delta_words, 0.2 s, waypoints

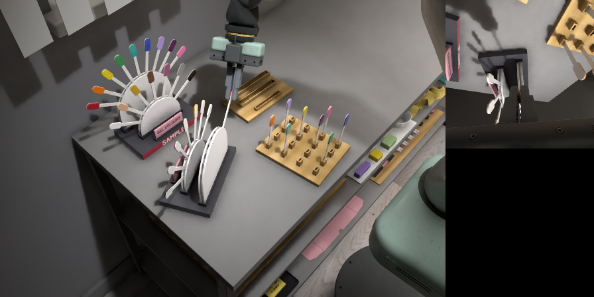R -7 641 712, -17 85 -50, 95 0 -31, 3. Camera 793, -3 76 65, 100 4 0

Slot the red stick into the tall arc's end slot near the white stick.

R left 2 down 4 near 6 tipaway 0 close 3
